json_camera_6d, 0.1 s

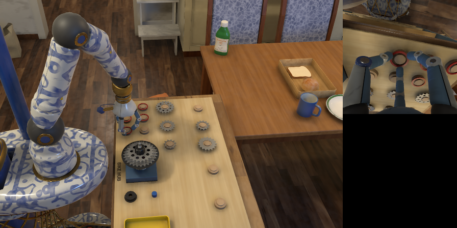R -180 57 1385, -1 75 66, 23 -64 74, 36, tips 0 -26 147, 22 13 147, -23 13 147. Base. Camera 995, 1 -75 -66
{"arm": {"position": [-0.180, 0.057, 1.385], "rotation": [-0.973, -0.162, 0.166, 0.231, -0.636, 0.736], "gripper": 0.036, "thumb": [0.000, -0.026, 0.147], "index": [0.022, 0.013, 0.147], "middle": [-0.023, 0.013, 0.147]}, "base": [0.000, 0.000, 0.000]}

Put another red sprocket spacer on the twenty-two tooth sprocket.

{"arm": {"position": [-0.180, 0.057, 1.385], "rotation": [-0.973, -0.162, 0.165, 0.231, -0.636, 0.736], "gripper": 0.017, "thumb": [0.000, -0.021, 0.145], "index": [0.014, 0.008, 0.144], "middle": [-0.015, 0.009, 0.144]}, "base": [0.000, 0.000, 0.000]}
